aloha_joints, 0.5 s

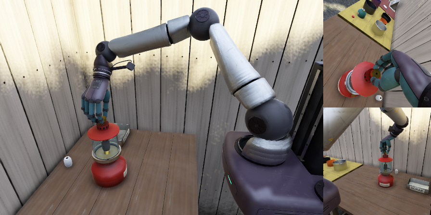R joints 50 51 49 71 2 74 -96, 574 -103 1102, 0 0 -100, 13 99 0, 21, tips 15 30 124, 22 66 125, 4 67 125, -13 61 122, -27 64 110. Torso joints 769. Base. Camera 312 483 1457, 8 -88 -46, -100 -9 1
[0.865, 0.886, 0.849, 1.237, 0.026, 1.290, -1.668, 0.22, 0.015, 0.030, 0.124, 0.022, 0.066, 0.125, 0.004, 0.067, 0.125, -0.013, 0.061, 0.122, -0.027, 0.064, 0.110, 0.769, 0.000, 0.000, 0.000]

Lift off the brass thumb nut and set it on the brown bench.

[0.864, 0.882, 0.849, 1.232, 0.028, 1.297, -1.662, 0.07, 0.016, 0.046, 0.118, 0.020, 0.054, 0.121, 0.004, 0.060, 0.123, -0.013, 0.062, 0.122, -0.027, 0.064, 0.110, 0.769, 0.000, 0.000, 0.000]
